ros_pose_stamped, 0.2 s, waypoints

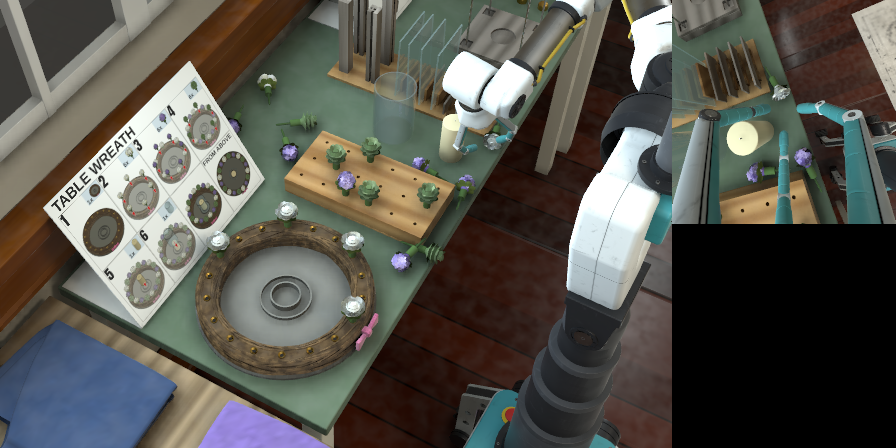R 367 -348 864, 0 -45 -90, -67 67 -33, 47, tips 0 -30 199, 26 14 199, -26 15 200. Base. Camera -75 914 2229, 33 -52 -78, -85 -53 -1
pose: {position: {x: 0.3673, y: -0.3484, z: 0.8644}, orientation: {x: 0.346, y: -0.910, z: 0.214, w: 0.081}}
gripper: {position: 0.0466}
thumb: {thumb_x: 0.0000, thumb_y: -0.0300, thumb_z: 0.1991}
index: {index_x: 0.0257, index_y: 0.0144, index_z: 0.1992}
middle: {middle_x: -0.0256, middle_y: 0.0148, middle_z: 0.1997}
base: {forward: 0.0000, left: 0.0000, turn_left: 0.000}

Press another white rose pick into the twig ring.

pose: {position: {x: 0.3662, y: -0.3774, z: 0.8480}, orientation: {x: 0.354, y: -0.898, z: 0.246, w: 0.091}}
gripper: {position: 0.0464}
thumb: {thumb_x: 0.0000, thumb_y: -0.0301, thumb_z: 0.1990}
index: {index_x: 0.0259, index_y: 0.0145, index_z: 0.1992}
middle: {middle_x: -0.0256, middle_y: 0.0147, middle_z: 0.1997}
base: {forward: 0.0000, left: -0.0001, turn_left: 0.000}
